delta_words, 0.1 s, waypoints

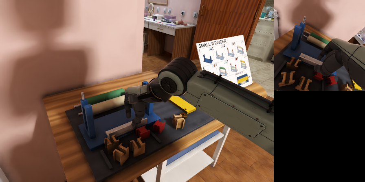R -8 377 450, -15 99 2, -43 -8 90, 13, tips 19 35 148, 20 80 150, 8 53 80, -13 49 74. Base. Camera 474, 1 51 86, 100 -2 0

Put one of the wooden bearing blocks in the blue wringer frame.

R right 24 up 14 near 29 tipnear 5 ccw 1 tipleft 5 open 16t500488500i499512500m500500505r500500505 B500500500
